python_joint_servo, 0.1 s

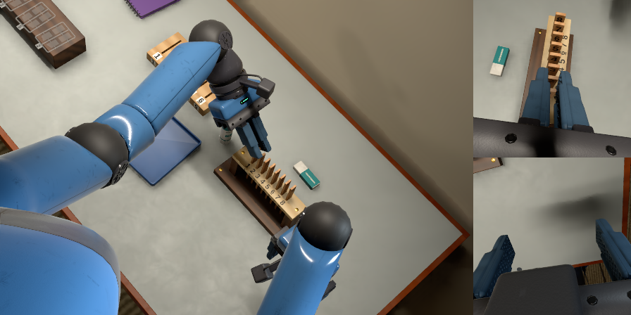R joints -27 24 86 0 -110 27, 519 7 939, 0 0 -100, 0 -100 0, 94. L joints 18 39 46 43 -97 75, 630 233 924, 4 -71 -71, -100 -4 -1, 12. Torso joints 744. Camera 89 -141 2132, 36 28 -89, 77 -62 12
right.servo_j([-0.469, 0.415, 1.497, 0.000, -1.912, 0.469])
right.gripper.move(0.094)
left.servo_j([0.312, 0.676, 0.804, 0.759, -1.687, 1.307])
left.gripper.move(0.012)
torso.move(0.744)

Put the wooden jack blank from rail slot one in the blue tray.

right.servo_j([-0.469, 0.414, 1.498, 0.000, -1.912, 0.469])
left.servo_j([0.312, 0.668, 0.850, 0.762, -1.714, 1.333])
left.gripper.move(0.000)
